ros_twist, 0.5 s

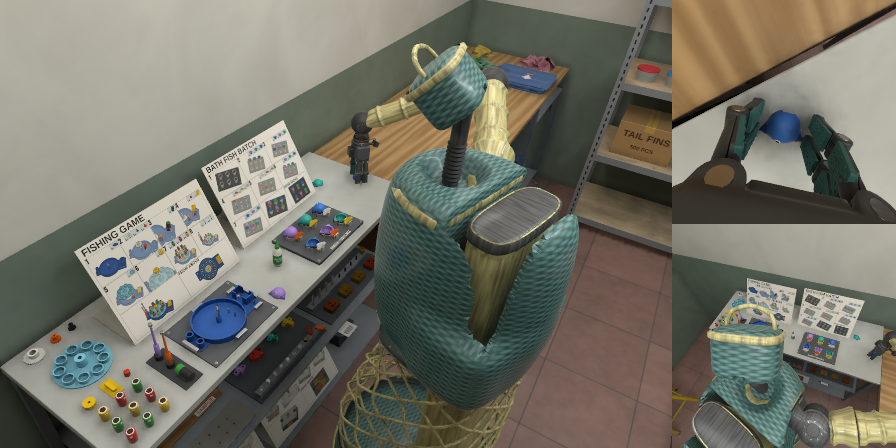R 719 -390 16, 0 0 -100, -88 47 0, 60. Camera -512 903 1137, 57 -55 -61, -67 -74 3

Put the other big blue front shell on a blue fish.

twist: {linear: {x: 0.000, y: 0.001, z: 0.038}, angular: {x: 0.00, y: 0.00, z: -0.01}}
gripper: {position: 0.047}
